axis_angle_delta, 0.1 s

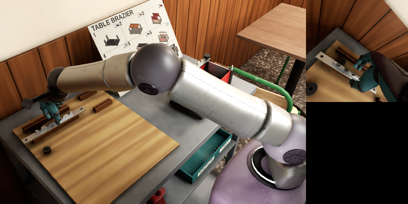R 712 276 63, -1 -1 -100, 100 1 -1, 34, tips 16 22 124, 24 71 125, 7 71 126, -10 41 65, -22 39 59. Base. Camera -28 526 738, 54 -53 -65, -71 -71 0

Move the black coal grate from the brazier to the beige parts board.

position: -0.2 -0.3 6.2; gripper: 3.4; thumb: 0.0 0.0 0.0; index: 0.1 0.1 0.0; middle: 0.0 0.0 0.0; ring: 0.0 -0.1 0.0; little: 0.0 0.0 0.0
base: 0.0 0.0 0.0
